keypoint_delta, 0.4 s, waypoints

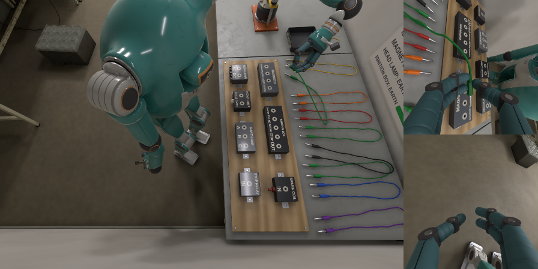R -435 1220 311, -54 74 40, 8 -43 90, 17, tips 0 -18 145, 12 16 146, -12 16 146. L 345 637 529, -58 65 -50, -76 -64 5, 5, tips 0 10 145, 12 -10 146, -12 -13 147. Base. Camera 1580, -5 93 36, 100 5 0

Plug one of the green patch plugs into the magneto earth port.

R500500500500502496500498504t500500500i500500501m500500501 L487530506476446486467434468t500487494i500510496m500511496 B500500500
